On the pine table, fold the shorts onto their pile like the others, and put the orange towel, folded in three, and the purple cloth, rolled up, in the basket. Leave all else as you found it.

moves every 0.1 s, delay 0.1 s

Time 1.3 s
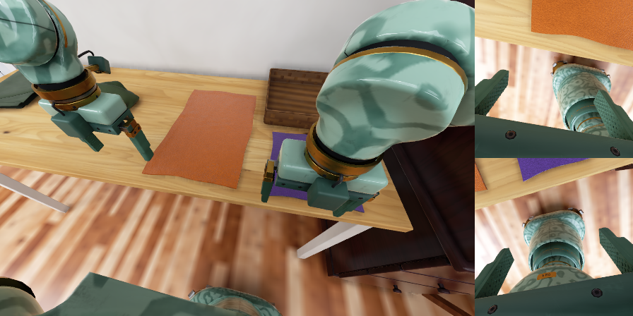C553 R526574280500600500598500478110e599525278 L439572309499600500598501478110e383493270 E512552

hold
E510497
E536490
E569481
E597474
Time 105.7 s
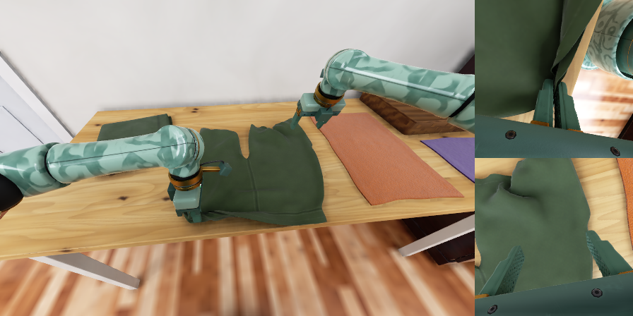C546 R559588370498594534600500506080e606536294 L472611301502598481509480402004e403555288 E494546

L503500495 B504503500
L504500495499500500500 B505503500
L505499493 B506504500
L506499492 B508505500
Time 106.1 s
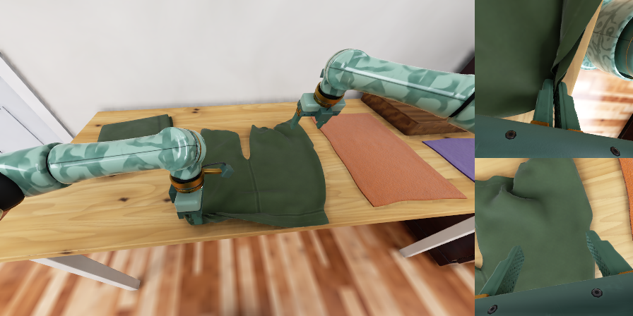C546 R559588370498594534600500506080e606536294 L474611299502598480509480402004e404555288 E494546

L507500491 B509506500
L507500490 B510507500
L508499489 B511508500
L509499488 B512508500
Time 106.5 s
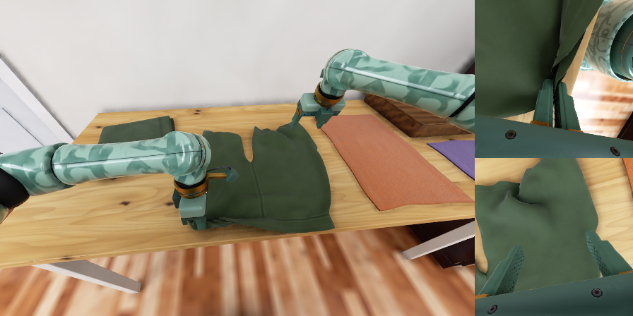C546 R559588370498594534600500506080e606536294 L477611296502598480509480402004e406555289 E494546

L510500487 B513508500
L510500487 B513509500
L510499486 B513509500
L510499486 B514510501
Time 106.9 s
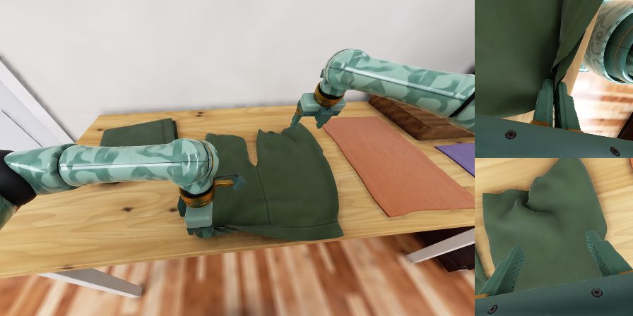C546 R559588370498594534600500506080e605536294 L481611291502598480509480402004e409555291 E494546

L511499486 B514510501
L511500486 B514510500
L510500486 B514509500
L510499486 B514509500
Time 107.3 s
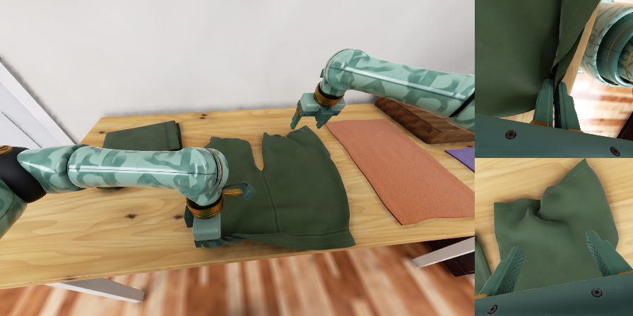C546 R559588370498594534600500506080e606536294 L485611285502598480509480402004e413555292 E494546

L510499487 B513509500
L509499488 B513509500
L509499488e510504502 B512508500
L509499489 B511507500
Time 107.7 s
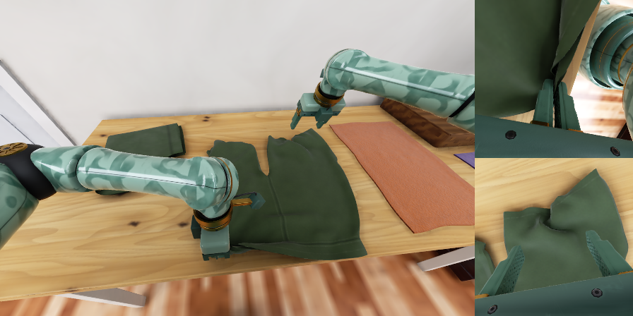C546 R559588370498594534600500506080e606536294 L489611280502598480509480402004e417554294 E494546

L508500489 B510507500
L507500490 B510507500
R499499499 L506500491 B509506500
L505499493 B507505500
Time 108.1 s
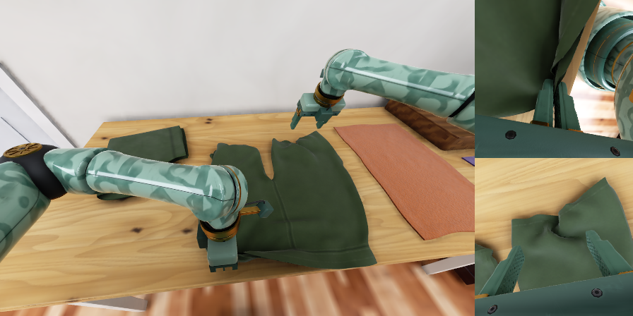C546 R559588370498594534600500506080e606536294 L493611276502598480509480402004e421556295 E494546

L504499494 B505504500
L503499494 B504503500
L503499496 B504502500
L502500498
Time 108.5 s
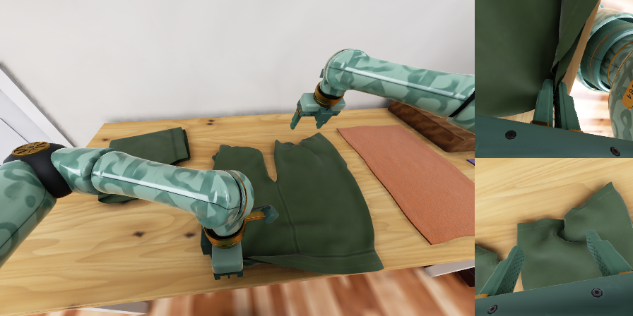C546 R559588370498594534600500506080e606536294 L495611274502598480509480402004e423555295 E494546

hold
hold
hold
hold
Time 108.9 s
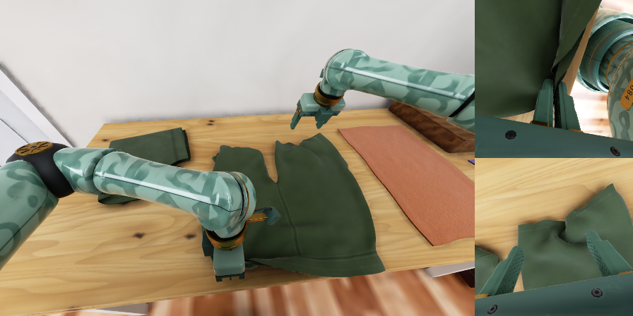C546 R559588370498594534600500506080e605536294 L495611273502598480509480402004e424555295 E494546

hold
R499502500499493499500
R498505502498485497496
R497508503497482496500
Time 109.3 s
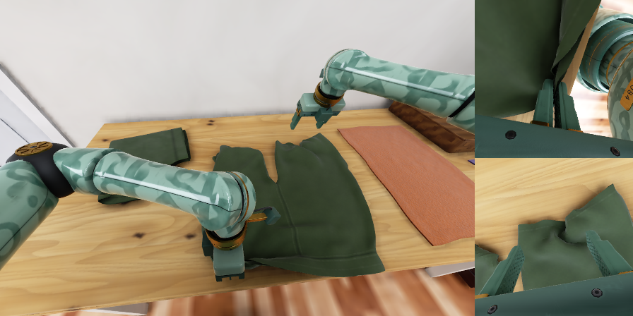C546 R559588370497594533600500510080e605536294 L495611273502598480509480402004e424555295 E494546

R497507503497482497497
R497507502497482497500
R497507502497482497500
R497507502498482496500
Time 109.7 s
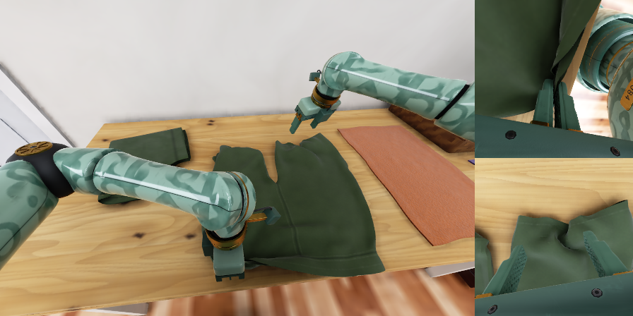C546 R558592371494596527593496536074e603539296 L495611273502598480509480402004e424555295 E494546

R497507502498482496495
R498506502497483496500
R498507502497482497500
R498508502497482497500
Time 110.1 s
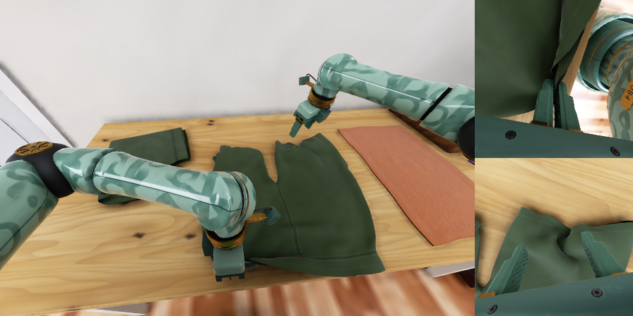C546 R556595372493598521580494559069e599541299 L495611273502598480509480402004e424555295 E494546

R498507503497482497496
R498506503498483496500
R498507502498483496497
R499507502497482496500
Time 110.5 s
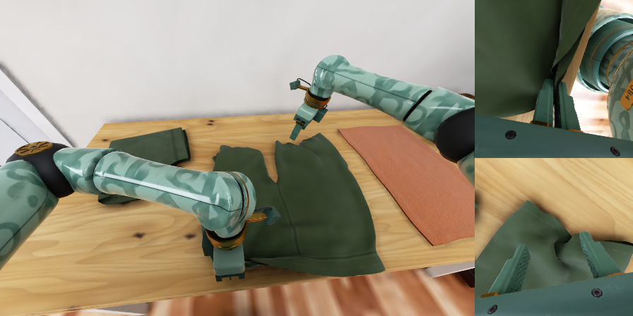C546 R556598373492599514562494578065e594544301 L495611273502598480509480402004e424555295 E494546

R498507502497482497500
R498507502498482497500
R499508502498483496496
R499507503497483496500
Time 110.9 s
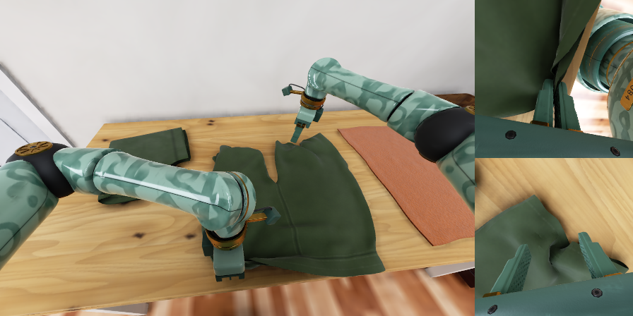C546 R555602374494600507539495592062e588546304 L495611273502598480509480402004e424555295 E494546

R498507503497482496500
R498507503497482497500
R499508502498484497500
R500510501499490498500
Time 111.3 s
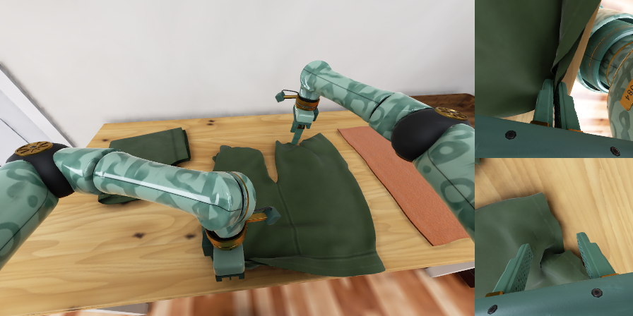C546 R554605376498600501514499599058e579548306 L495611273502598480509480402004e424555295 E494546

R500513500500496499497
R500514500
R500515500
R500515500
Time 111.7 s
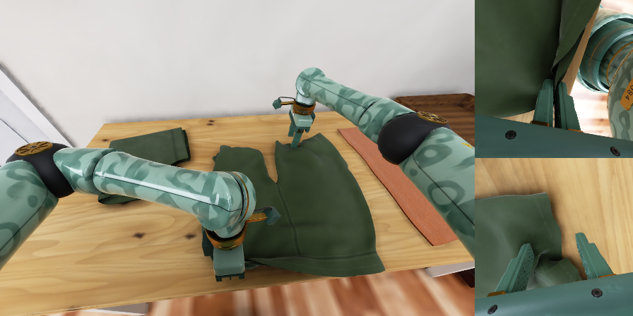C546 R554610376500600500504500600055e576550307 L495611273502598480509480402004e424555295 E494546

R499514500
R500509499
hold
R500502500
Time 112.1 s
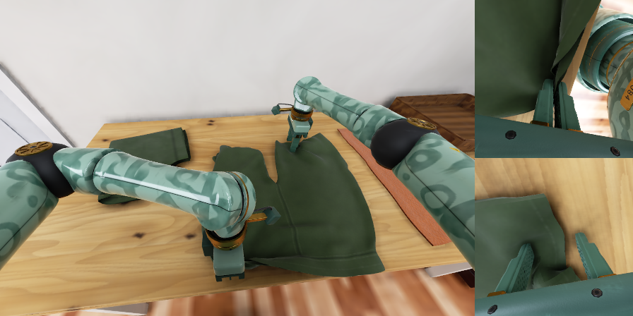C546 R554615376500600500504500600054e575553307 L495611273502598480509480402004e424555295 E494546

hold
hold
hold
R500502500501500500482
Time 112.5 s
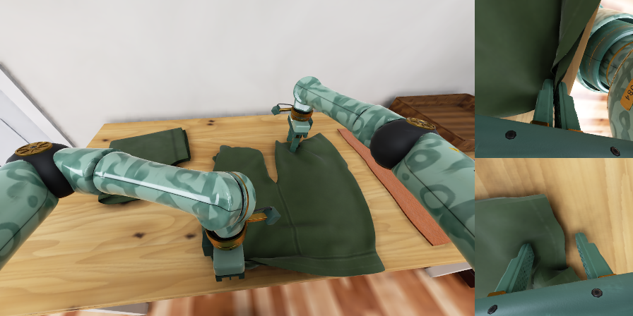C546 R554615376500600500504500600054e574553307 L495611273502598480509480402004e424556295 E494546

hold
hold
hold
R500502500500500500490
R500502500500500500490
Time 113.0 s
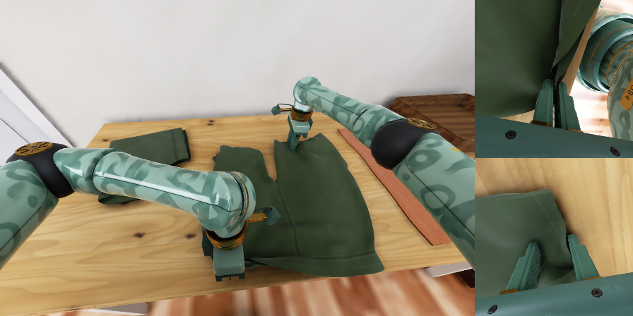C546 R554615376500600500504500600037e575553307 L495611273502598480509480402004e424555295 E494546

R500502501501500500490
hold
hold
hold
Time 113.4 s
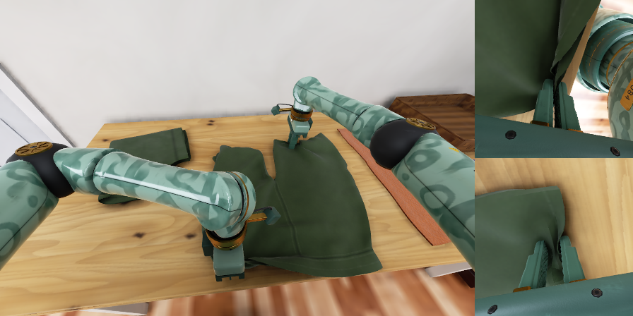C546 R554615376500600500504500600018e574553307 L495611273502598480509480402004e424555296 E494546

R501502500500500500491
R501502500500500500491
R501501500501500500495
hold
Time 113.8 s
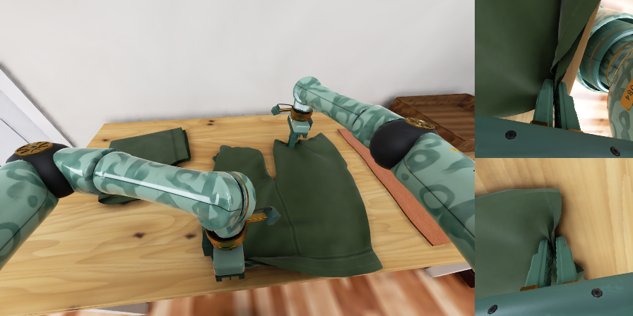C546 R554616376500600499504501600006e574553307 L495611273502598480509480402004e424555295 E494546

hold
hold
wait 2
R501490501503500500500e510492499
R503478502505500500500e520486497
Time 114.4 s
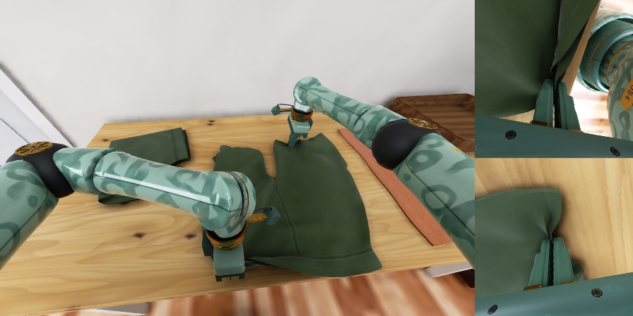C546 R554615376500600501504499600003e575553307 L495611273502598480509480402004e424555295 E494546

R504470502507501501500
R503470501507501501500
R502470502507500501500
R503473503507500500500
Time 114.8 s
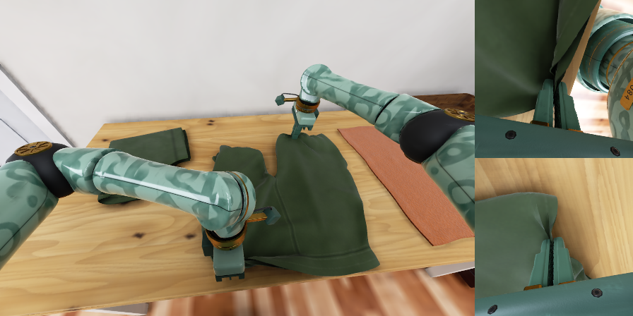C546 R555604377499599510505490599003e584547305 L495611273502598480509480402004e423555295 E494546

R503489505507500500500
R502507508507500501500
R502516510507500501500
R502516510507500501500
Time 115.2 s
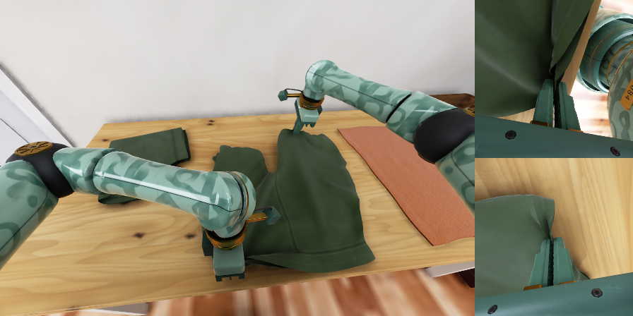C546 R556602380499598520504480598003e589546303 L495611273502598480509480402004e424555295 E494546

R502516509507500500500
R502515509507500500500
R502510506
hold
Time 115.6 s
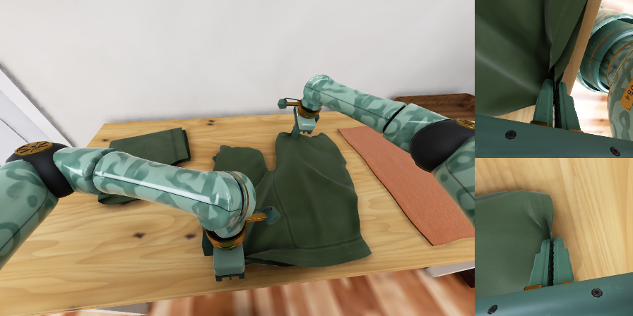C546 R557609384498596528504472596003e590551302 L495611273502598481509480402004e424555295 E494546

R500499500501501500500
R500499500
hold
R501500500500500500500
